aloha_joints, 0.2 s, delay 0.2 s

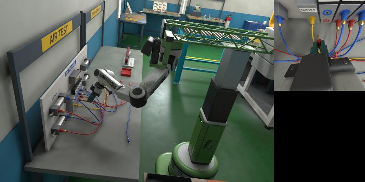R joints -66 69 93 111 -44 -80 -59, 832 75 136, 49 12 -87, 22 -97 -1, 14. Torso joints 523. Base. Camera 545 1331 953, -2 -87 -49, -99 -4 12
[-1.147, 1.211, 1.616, 1.945, -0.770, -1.388, -1.034, 0.15, 0.523, 0.000, 0.000, 0.000]

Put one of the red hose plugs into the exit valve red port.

[-1.081, 1.193, 1.665, 1.748, -0.825, -1.163, -0.774, 0.00, 0.522, 0.000, 0.000, 0.000]
